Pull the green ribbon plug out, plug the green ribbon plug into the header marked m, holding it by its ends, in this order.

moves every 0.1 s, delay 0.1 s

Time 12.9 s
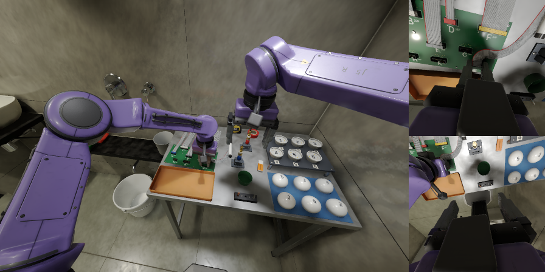C542 R530577326500600500599500484094e591528268 L500634350500600500597500476024e439541306

hold
hold
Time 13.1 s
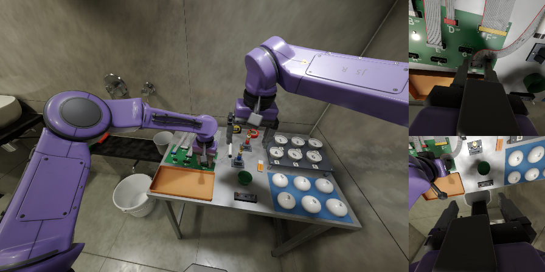C542 R530577326500600500599500484094e591528268 L500634350500600500597500476039e439541306

L500500500
L500495500e498500500
L500488499e496498499
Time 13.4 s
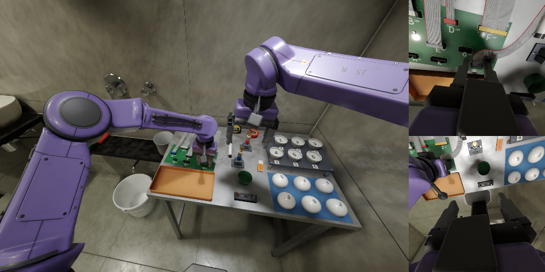C542 R530577326500600500599500484094e591528268 L500634350500600500597500476039e439541306

L500478499
L499468498
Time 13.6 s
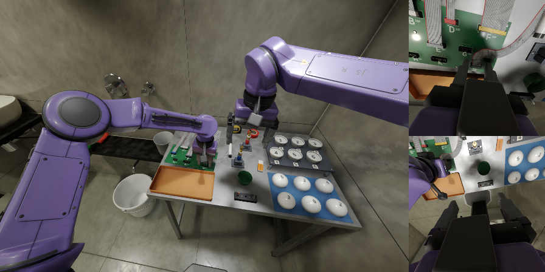C542 R530577326500600500599500484094e591528268 L500633350500600500597500476039e438540306

L498458493
L497451486
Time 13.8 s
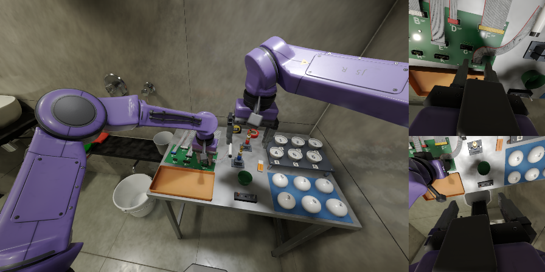C542 R530577326500600500599500484094e591528268 L500628350500600500597500476039e437538304

L495449478e485473480
L494451474e483474478
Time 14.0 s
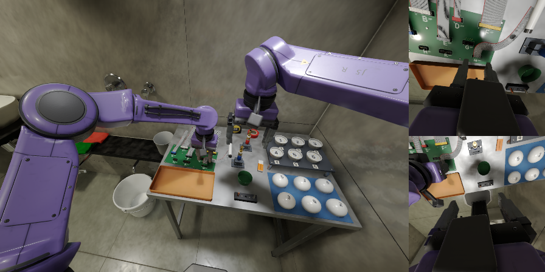C542 R530577326500600500599500484094e591528268 L500620348500600501597500476039e435533301

L494458474e484478480
L495466478
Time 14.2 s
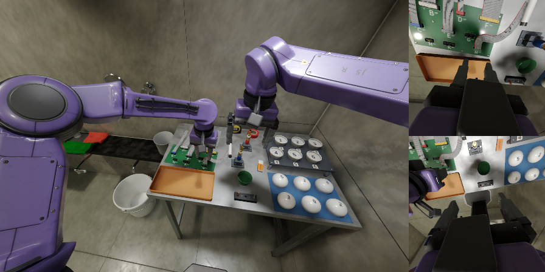C542 R530577326500600500599500484094e591528268 L499613344501600501597500476039e432529298

L496478485
L498488491499500501500
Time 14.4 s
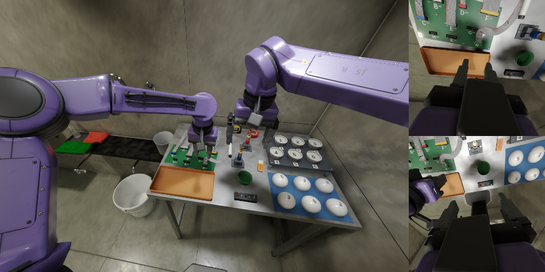C542 R530577326500600500599500484094e591528268 L498608341501600501597500476039e430527296

L499495496
hold
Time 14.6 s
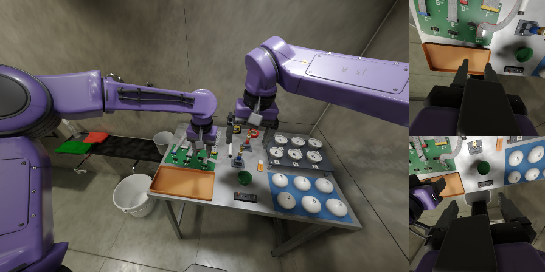C542 R530577326500600500599500484094e591528268 L497606339500600501597500476039e430526295

hold
hold
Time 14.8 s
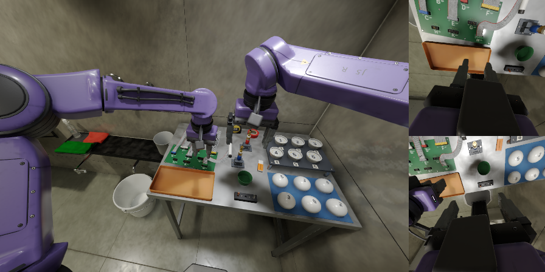C542 R530577326500600500599500484094e591528268 L497606339500600500597500476039e430526295

hold
hold
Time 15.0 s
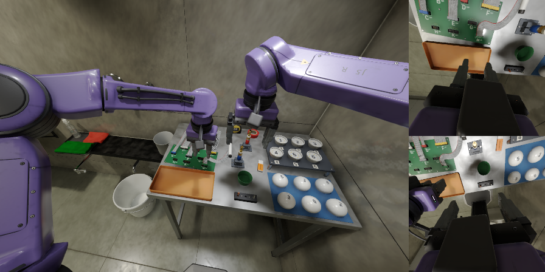C542 R530577326500600500599500484094e591528268 L497605339500600500597500476039e430526295

hold
hold
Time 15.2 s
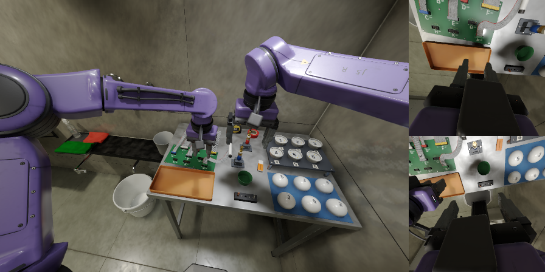C542 R530577326500600500599500484094e591528268 L497605339500600500597500476039e430526295

hold
hold
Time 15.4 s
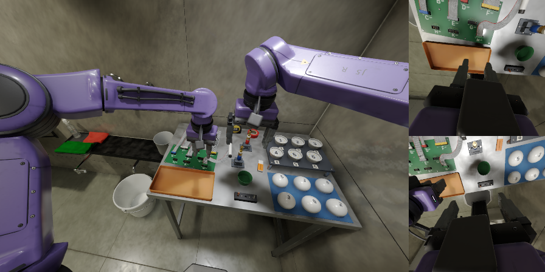C542 R530577326500600500599500484094e591528268 L497606339500600500597500476039e430526295

done
